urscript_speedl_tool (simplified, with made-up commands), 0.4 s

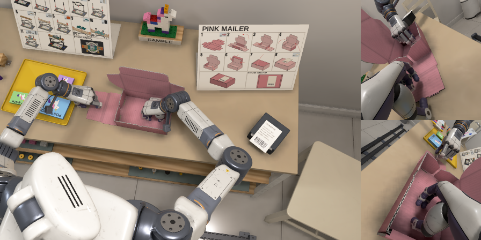R -109 1314 504, 2 100 0, -97 2 23, 27, tips 17 22 123, 23 63 123, 6 66 124, -10 40 59, -21 40 53. L -374 1318 555, 16 99 -1, -98 16 11, 25, tips 16 -19 106, 17 -74 108, 7 -44 74, -10 -40 66, -22 -39 60. Base. Camera 1330, 0 94 35, 100 0 0

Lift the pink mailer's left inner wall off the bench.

right: speedl(in_tool([0.000, 0.000, 0.000, 0.00, 0.00, 0.00]), a=5)
right: rq_move(176)
right: set_thumb([-0.002, -0.014, 0.004])
right: set_index([0.002, 0.005, 0.002])
right: set_middle([0.000, 0.006, 0.004])
right: set_ring([0.000, 0.001, 0.008])
right: set_little([-0.002, -0.001, 0.008])
left: speedl(in_tool([0.000, 0.000, 0.000, 0.00, 0.00, 0.00]), a=5)
left: rq_move(188)
left: set_thumb([0.000, 0.000, 0.000])
left: set_index([0.000, 0.000, 0.000])
left: set_middle([0.000, 0.000, 0.000])
left: set_ring([0.000, 0.000, 0.000])
left: set_little([0.000, 0.000, 0.000])
set_base([0.000, 0.000, 0.000])
